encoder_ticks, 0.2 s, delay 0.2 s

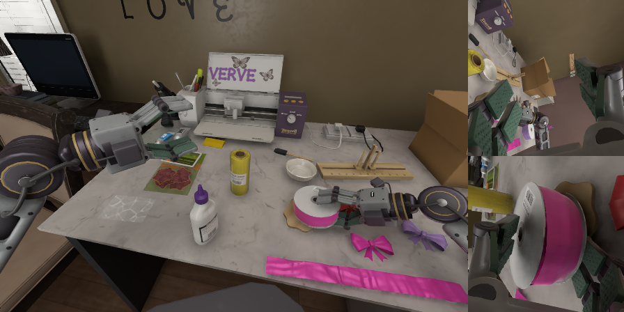R joints -47 45 47 133 -79 61 41, 409 -364 52, 55 62 -56, -37 -42 -83, 74. L joints 33 38 -21 135 -101 45 84, 471 2 329, 37 -93 -1, 0 -1 100, 78. Torso joints 262. Camera 109 -20 512, 79 -17 -60, -21 -98 0
1508,2561,2578,3563,1154,2738,2517,74,2422,2483,1807,3588,896,2557,3003,78,262

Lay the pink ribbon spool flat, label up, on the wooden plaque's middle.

1506,2590,2594,3573,1139,2750,2565,74,2422,2483,1807,3588,896,2557,3003,78,262
